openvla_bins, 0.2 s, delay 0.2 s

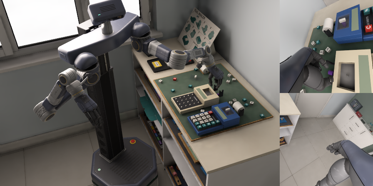R -230 121 1624, 7 78 62, 74 37 -56, 96, tips 15 -12 123, 21 106 124, 4 106 125, -13 107 122, -28 104 102. L 475 -46 2102, 0 75 66, -80 -40 45, 13, tips 15 -27 124, 15 -66 126, 7 -44 74, -10 -40 66, -22 -39 59. Base. Camera 1406, -7 -78 -62

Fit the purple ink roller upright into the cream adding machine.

128 128 128 128 128 128 255 128 128 128 128 128 128 128 128 128 128 128 128 128 128 128 141 129 133 125 85 102 35 128 128 128 128 128 128 128 128 128 128 128 128 128 128 128 128 128 128
